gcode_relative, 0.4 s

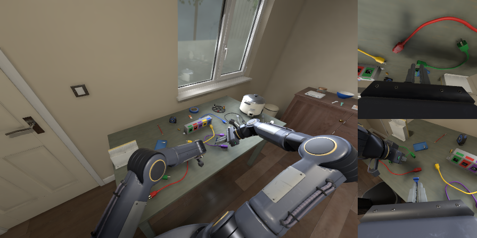R 457 -430 214, 40 58 -71, 82 -57 0, 4. L 514 -216 104, 51 18 -84, -33 94 0, 11. Base. Camera 55 -31 772, 76 -27 -60, -33 -94 0

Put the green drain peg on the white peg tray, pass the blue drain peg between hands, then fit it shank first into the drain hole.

T1 G91 G1 X-0.2 Y-0.2 Z0.0 A0.0 B0.0 C0.0 S0.2
T2 G91 G1 X-0.3 Y0.1 Z0.1 A0.0 B0.0 C0.0 S0.1
M100 (base) 7.1 -35.7 0.0
